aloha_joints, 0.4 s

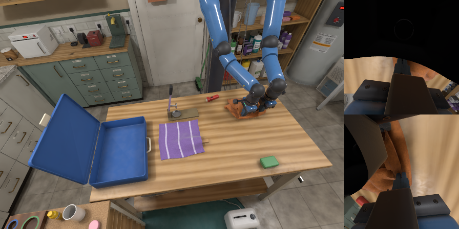R joints -19 31 48 3 -87 -71, 541 -44 31, -14 0 -99, 99 0 -14, 3. L joints -16 25 58 2 -90 -74, 529 78 31, -13 0 -99, -99 0 13, 2. Torso joints 839. Base. Camera 1151 -527 837, -66 3 -75, 14 99 -8
[-0.283, 0.438, 1.006, 0.033, -1.572, -1.294, 0.02, -0.334, 0.533, 0.845, 0.051, -1.513, -1.244, 0.03, 0.839, 0.000, 0.000, 0.000]

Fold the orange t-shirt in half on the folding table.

[-0.283, 0.437, 1.004, 0.033, -1.569, -1.294, 0.00, -0.334, 0.535, 0.841, 0.051, -1.511, -1.245, 0.01, 0.839, 0.000, 0.000, 0.000]
